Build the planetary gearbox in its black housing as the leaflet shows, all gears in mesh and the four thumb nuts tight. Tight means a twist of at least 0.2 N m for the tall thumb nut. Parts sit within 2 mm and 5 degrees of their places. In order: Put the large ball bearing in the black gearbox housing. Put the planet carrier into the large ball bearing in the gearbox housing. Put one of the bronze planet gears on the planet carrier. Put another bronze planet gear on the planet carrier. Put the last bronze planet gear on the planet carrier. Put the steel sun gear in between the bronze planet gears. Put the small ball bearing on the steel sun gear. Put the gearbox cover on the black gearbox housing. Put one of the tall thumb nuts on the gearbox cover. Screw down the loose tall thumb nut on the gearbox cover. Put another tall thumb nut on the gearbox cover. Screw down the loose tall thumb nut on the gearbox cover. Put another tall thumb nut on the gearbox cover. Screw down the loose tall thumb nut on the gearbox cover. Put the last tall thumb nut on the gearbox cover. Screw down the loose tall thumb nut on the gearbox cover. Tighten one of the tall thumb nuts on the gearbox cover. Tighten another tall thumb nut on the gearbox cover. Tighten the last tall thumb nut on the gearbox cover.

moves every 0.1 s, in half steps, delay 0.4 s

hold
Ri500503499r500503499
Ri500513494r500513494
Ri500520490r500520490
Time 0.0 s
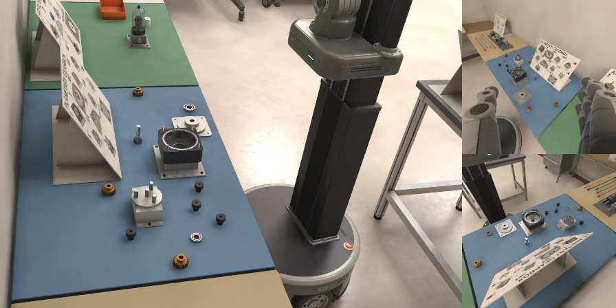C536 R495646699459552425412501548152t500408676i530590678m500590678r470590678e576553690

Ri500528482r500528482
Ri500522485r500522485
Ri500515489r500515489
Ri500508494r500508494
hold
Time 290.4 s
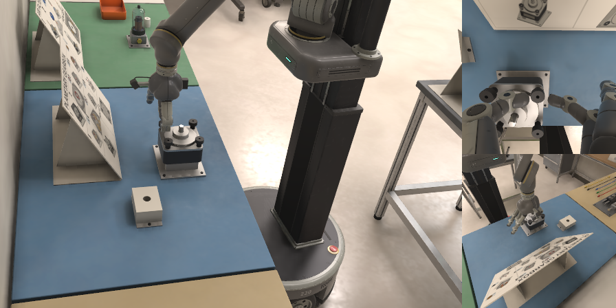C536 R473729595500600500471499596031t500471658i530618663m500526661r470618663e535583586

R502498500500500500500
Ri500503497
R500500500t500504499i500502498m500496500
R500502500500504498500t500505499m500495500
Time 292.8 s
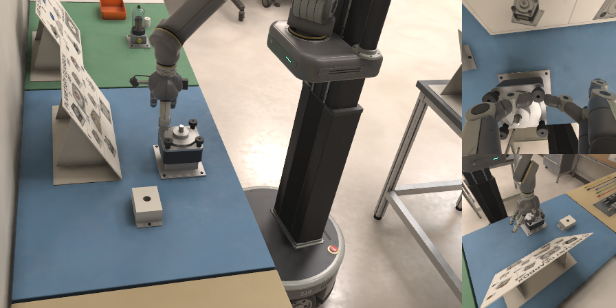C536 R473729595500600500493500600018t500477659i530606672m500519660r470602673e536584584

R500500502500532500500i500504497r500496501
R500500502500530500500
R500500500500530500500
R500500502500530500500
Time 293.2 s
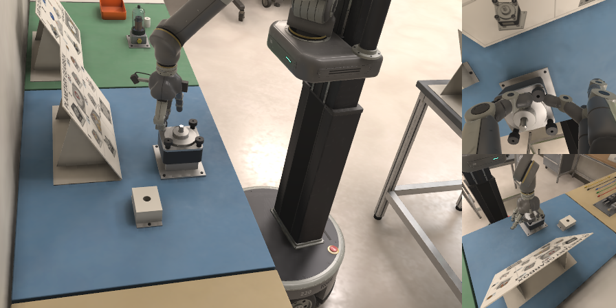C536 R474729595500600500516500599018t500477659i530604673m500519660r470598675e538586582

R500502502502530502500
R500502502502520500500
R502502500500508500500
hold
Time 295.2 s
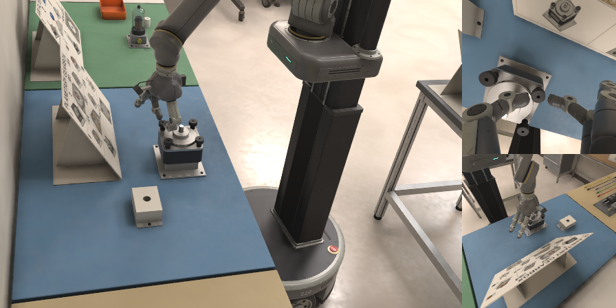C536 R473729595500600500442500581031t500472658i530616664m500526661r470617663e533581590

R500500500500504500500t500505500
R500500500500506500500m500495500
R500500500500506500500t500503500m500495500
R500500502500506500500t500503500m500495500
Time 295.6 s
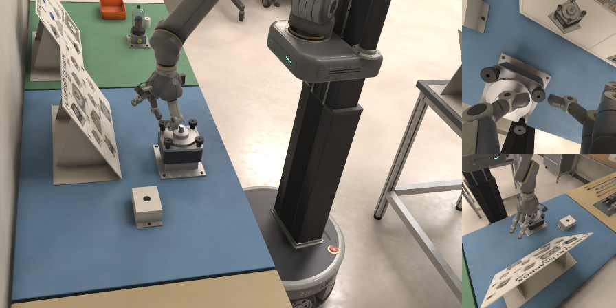C536 R473729595500600500440500580030t500472658i530622659m500526661r470620661e532580591

R500500500500508500500t500503500m500495500
R500500500500508500500t500501499m500496498
R500502500500508500500t500507495i500499501m500487492r500497503
R502502500500512500500t500513492i500495504m500478486r500493506
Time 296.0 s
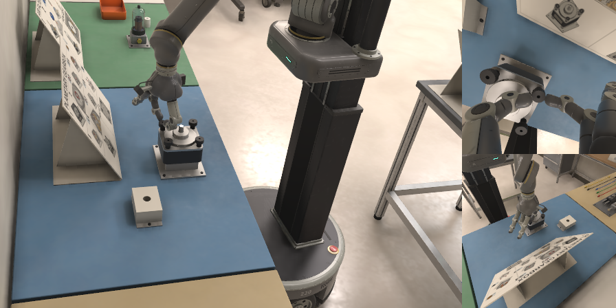C536 R473729595500600500443500582020t500477658i530622659m500520660r470624657e532581591

R502500500500520500500t500515491i500492507m500476485r500492506
R502500500500526500500t500516491i500491507m500474485r500492506
R500500500500530500500i500492506r500492506
R500500500500530500500i500492506r500492505
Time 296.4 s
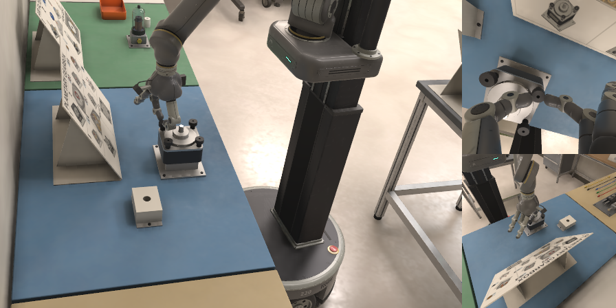C536 R473729595500600500449500586019t500476658i530622660m500519660r470623658e533581590

R500500500500530500500t500517490i500493504r500492505
R502500500500530500500i500496503r500492505
R502500500500530500500r500492505
R500502500500532500500i500497502r500492505
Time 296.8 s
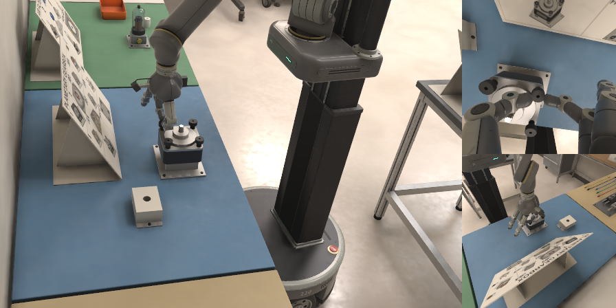C536 R473729595500600500466500594018t500477658i530612667m500518660r470613666e534582588

R500502500500532502500i500500499r500493504
R500502500500530500500
R500500500500500500500
hold
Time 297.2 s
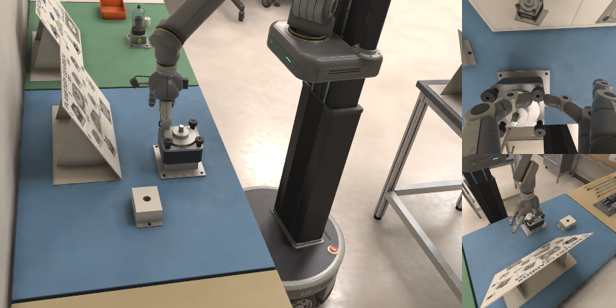C536 R473729595500600500490500600018t500477659i530607671m500518660r470602673e536584585

hold
hold
hold
R500500500500500500500
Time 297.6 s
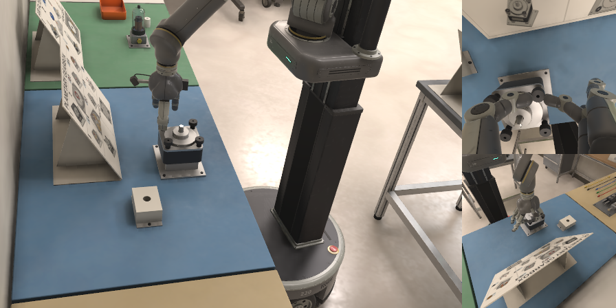C536 R473729595500600500496500600018t500477659i530602674m500518661r470598675e536584584

R500500500500510500500
R500502500500522500500
R500502500500526500500
R500502500500526500500
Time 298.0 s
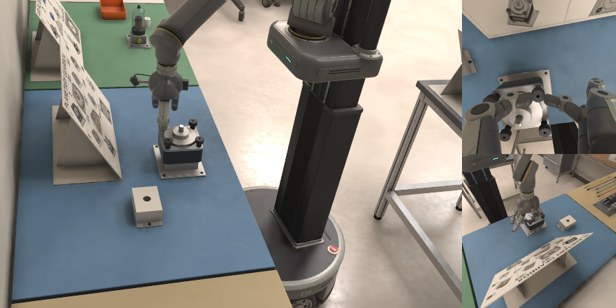C536 R473729595500600500497500600018t500477659i530602674m500518661r470598675e536584585

R500502500500526500500
R500502500500524500500
R500502500500516500500
hold
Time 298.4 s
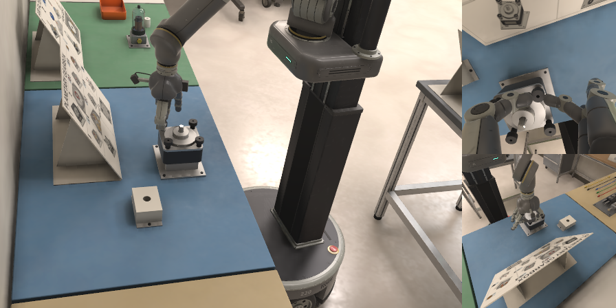C536 R473729595500600500512500599018t500477659i530602674m500518661r470598675e537585583

hold
R500502500500512500500
R500502500500524500500
R502502500500530500500
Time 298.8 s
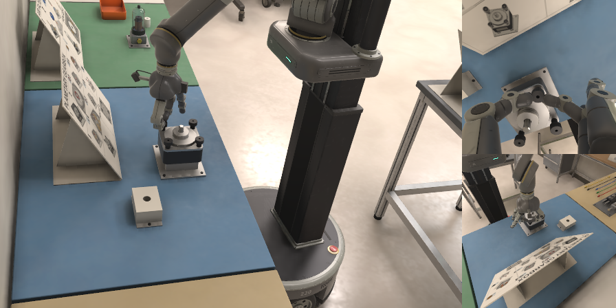C536 R473729595500600500525500597018t500477659i530602674m500518661r470598675e538586581

R502502500500530500500
R500502500500520500500
hold
hold
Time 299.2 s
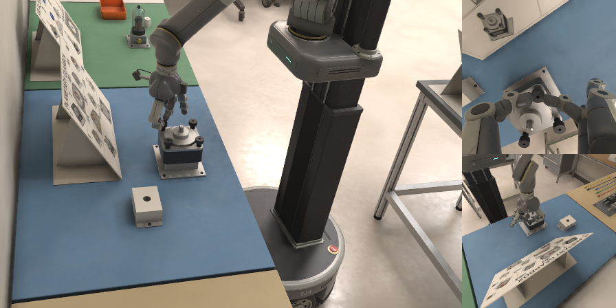C536 R473729595500600500535500594018t500477659i530602674m500518661r470598675e539587580

R500502500500514498500
R500502500500526498500
R502502500500530500500
R502502500500530500500
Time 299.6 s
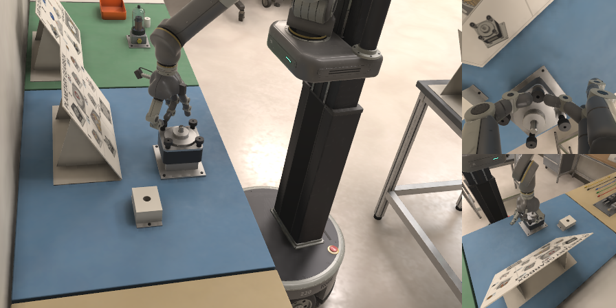C536 R473729595500600500545500589018t500477659i530602674m500518661r470598675e540588579

R500502502500528500500
R500502502500524500500
R500502502500514500500
R500502502502506500500
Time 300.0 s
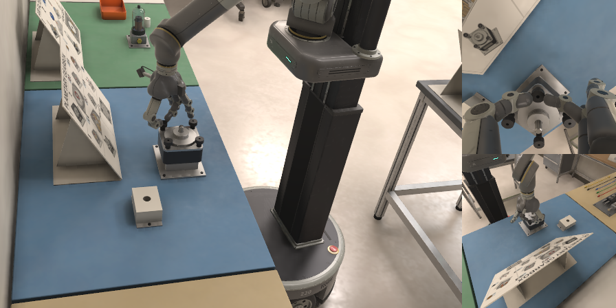C536 R473729595500600500559500581018t500477659i530602674m500518661r470598675e541590577

hold
hold
Rt500513493i500505497m500481489r500499500
Rt500505498i500502499m500493497
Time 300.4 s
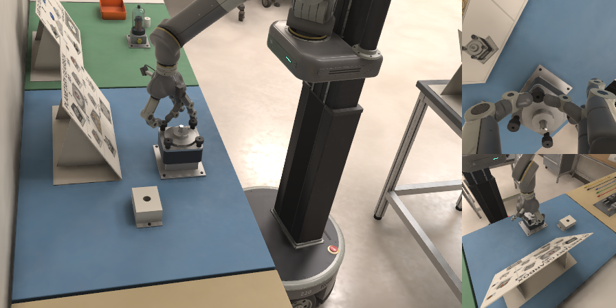C536 R473729595500600500569500572018t500477659i530602674m500518661r470598675e542591576

Rt500499500i500501500m500501500r500501500
Rt500498500m500502500r500501500
Rt500496500m500504500
Rt500495500i500499501m500505500
Rt500494500i500511493m500507500r500513492
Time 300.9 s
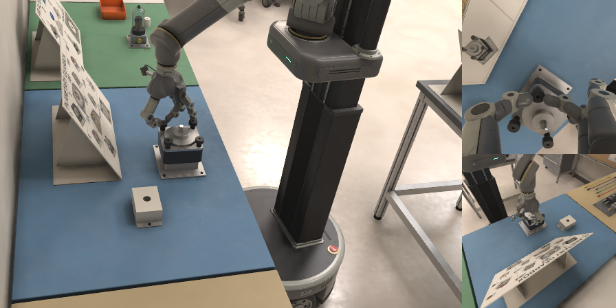C536 R473729595500600500570500572018t500477659i530603673m500518661r470597675e543592575

Rt500498499i500516489r500519488
Ri500513491r500519487
Ri500506495m500501499r500513490
Rt500501500i500505495r500509492
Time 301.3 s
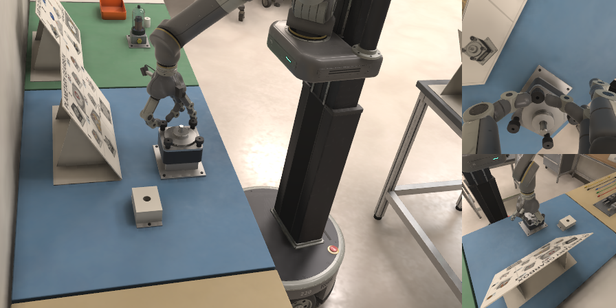C536 R473729595500600500570500572024t500474659i530603673m500521661r470598675e542592575

Ri500507494r500507494
Ri500509493
hold
hold
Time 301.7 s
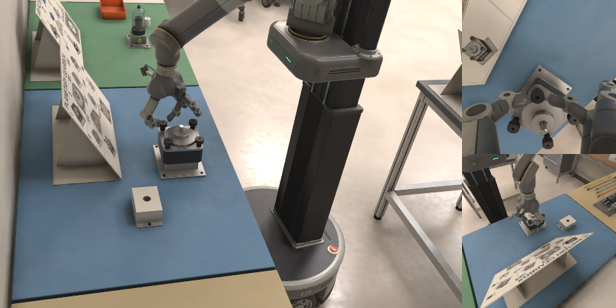C536 R473729595500600500570500572031t500471658i530616665m500526661r470617663e542592575

R500500500500462500500
R500502500500422500500
R500502502498406500500i500502498
R500500502500406500500
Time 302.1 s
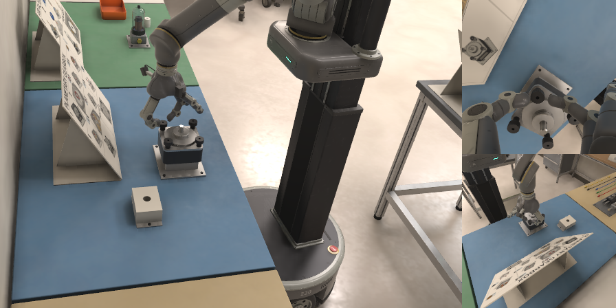C536 R473729595500600500570500572030t500472658i530624657m500526660r470624657e542592575

R498500500500424500500
R500500500500448500500
R500500500500474500500
hold
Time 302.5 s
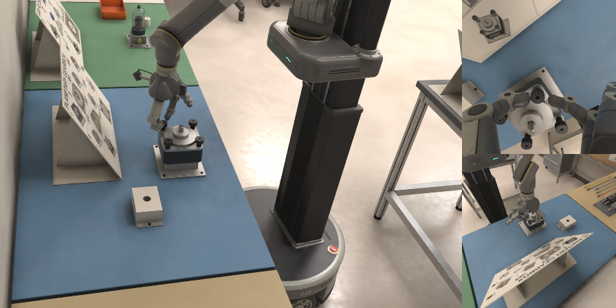C536 R473730595500600500529500596030t500472658i530623658m500526660r470624657e538587581

hold
Rt500504500i500502498m500496500
Rt500505500m500495500
hold
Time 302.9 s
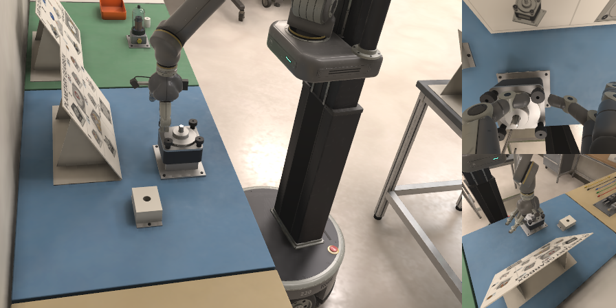C536 R473730595500600500486500599030t500472658i530623659m500526660r470624657e535584586

R500500500500502500500t500504500m500495500
Rt500498500m500495500
R500500502500504500500m500495500
R500500502500510500500t500502498i500501499m500496498r500498502
